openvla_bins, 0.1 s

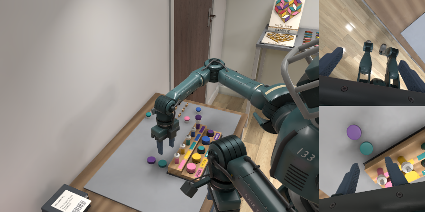R 27 169 1191, 3 83 56, 73 -41 56, 51. L 143 267 715, 3 83 56, -12 -55 82, 110. Base. Camera 913, -3 -83 -56

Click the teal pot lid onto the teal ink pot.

126 138 134 128 128 128 119 128 128 128 128 128 128 255 128 128 128
